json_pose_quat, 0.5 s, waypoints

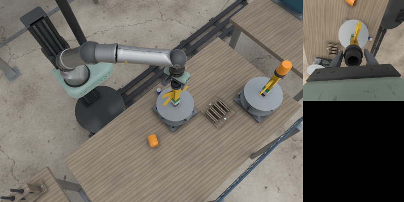R 561 329 1067, 0 0 -100, -96 -26 0, 64. Base. Camera 958 -67 2178, -34 21 -92, 64 76 -7
{"arm": {"position": [0.561, 0.329, 1.067], "rotation": [0.000, 0.795, -0.606, 0.002], "gripper": 0.064}, "base": [0.000, 0.000, 0.000]}

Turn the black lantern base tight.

{"arm": {"position": [0.561, 0.329, 1.068], "rotation": [0.000, 0.937, -0.351, 0.002]}}
